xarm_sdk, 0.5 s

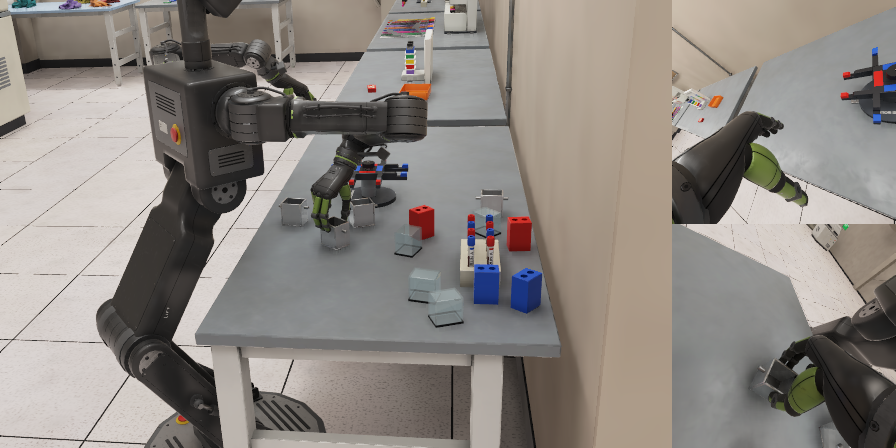R 245 -192 909, 0 0 -100, -98 -18 0, 42, tips 16 19 124, 23 76 125, 6 75 125, -10 40 64, -21 39 58. L 422 275 1048, 0 0 -100, -100 0 0, 96, tips 15 12 123, 21 -106 124, 4 -106 125, -13 -107 122, -28 -104 102. Base. Camera -639 -1641 1606, 48 79 -38, 84 -54 -5
right.set_servo_cartesian([244.6, -191.8, 909.0, 179.7, 0.1, -79.5])
right.set_gripper_position(367)
right.move_thumb(15.6, 18.7, 124.3)
right.move_index(23.4, 75.6, 125.0)
right.move_middle(6.2, 74.8, 125.2)
right.move_ring(-9.7, 40.1, 64.3)
right.move_little(-21.5, 39.3, 57.8)
left.set_servo_cartesian([421.8, 274.9, 1047.9, 180.0, -0.2, -90.0])
left.set_gripper_position(850)
left.move_thumb(15.1, 12.0, 123.1)
left.move_index(21.1, -105.7, 124.2)
left.move_middle(4.0, -106.2, 125.3)
left.move_ring(-12.5, -106.9, 121.5)
left.move_little(-28.1, -104.4, 102.2)
base.move(0.0, 0.0, 0.0)

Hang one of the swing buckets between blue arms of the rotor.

right.set_servo_cartesian([247.4, -188.5, 938.4, 179.7, -0.4, -82.0])
right.set_gripper_position(228)
right.move_thumb(16.7, 41.1, 119.2)
right.move_index(22.4, 64.5, 123.9)
right.move_middle(6.3, 59.7, 121.1)
right.move_ring(-9.7, 40.1, 58.8)
right.move_little(-20.8, 39.7, 53.8)
left.set_servo_cartesian([421.6, 274.8, 1048.1, 180.0, -0.2, -90.0])
